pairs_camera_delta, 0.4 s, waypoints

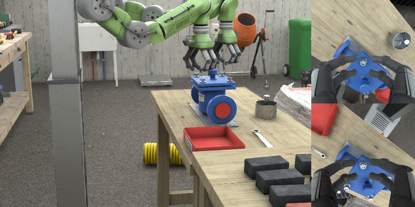R 173 -126 1639, 1 96 26, -68 -19 71, 29, tips 18 -24 131, 18 21 131, -18 21 131, -18 -21 131. L 295 -168 1785, 1 96 27, 73 18 -66, 29, tips 18 24 131, 18 -21 131, -18 -21 131, -18 21 131. Base. Camera 1315, -1 -96 -26

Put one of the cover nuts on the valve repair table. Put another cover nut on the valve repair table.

R: position x=+0 y=+35 z=+10 rotation rx=+0.0 ry=+0.2 rz=+0.1 grip=-3 thumb thumb_x=+0 thumb_y=+2 thumb_z=+0 index index_x=+0 index_y=+0 index_z=+0 middle middle_x=+0 middle_y=+0 middle_z=+0 ring ring_x=+0 ring_y=+0 ring_z=+0 | L: position x=+0 y=+36 z=+11 rotation rx=+0.0 ry=+0.0 rz=+0.0 grip=-6 thumb thumb_x=+0 thumb_y=-3 thumb_z=-1 index index_x=+0 index_y=+3 index_z=-1 middle middle_x=+0 middle_y=+3 middle_z=-1 ring ring_x=+0 ring_y=-3 ring_z=-1 | base forward=+0 left=+0 turn_left=+0.0
